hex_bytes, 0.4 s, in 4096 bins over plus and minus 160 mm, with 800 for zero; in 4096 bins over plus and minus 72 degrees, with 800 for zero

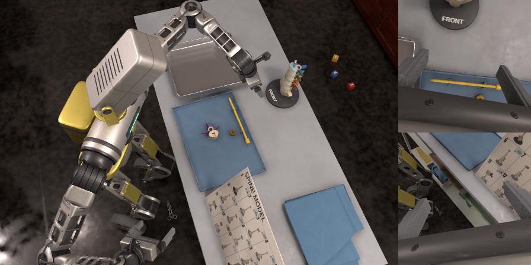R -130 1215 217, 41 60 69, 91 -32 -26, 110. L 253 1251 807, 42 90 10, 25 0 -97, 102. Base. Camera 1477, 1 91 42, 100 -1 0

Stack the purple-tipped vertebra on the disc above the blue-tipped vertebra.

8008008008008008000003BD9867C18367DC79A114800800800
